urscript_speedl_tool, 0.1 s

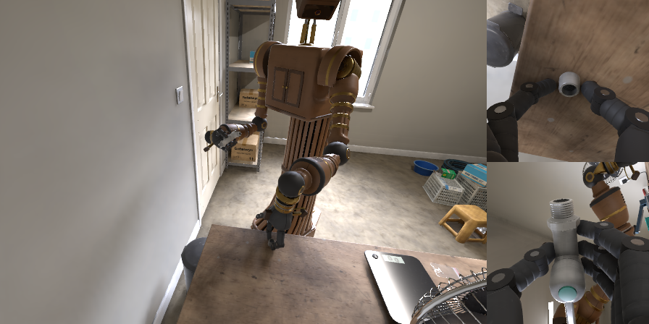R -50 399 907, 43 -32 -84, 53 85 -6, 18, tips 0 -20 145, 23 16 147, 0 16 147, -23 16 147. L 122 592 520, -14 99 -1, 21 2 -98, 26, tips 0 23 144, 23 -103 129, 0 -20 146, -23 -103 129. Camera 1491, 2 49 87, 100 -4 0

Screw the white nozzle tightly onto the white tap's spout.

speedl(in_tool([0.000, 0.000, 0.000, 0.00, 0.00, 0.00]), a=5) # right
rq_move(248) # right
set_thumb([0.000, 0.000, 0.000]) # right
set_index([0.000, 0.000, 0.000]) # right
set_middle([0.000, 0.000, 0.000]) # right
set_ring([0.000, 0.000, 0.000]) # right
speedl(in_tool([0.000, 0.000, 0.000, 0.00, 0.00, 0.00]), a=5) # left
rq_move(218) # left
set_thumb([0.000, -0.019, 0.000]) # left
set_index([0.000, 0.000, 0.000]) # left
set_middle([0.000, 0.026, 0.000]) # left
set_ring([0.000, 0.000, 0.000]) # left
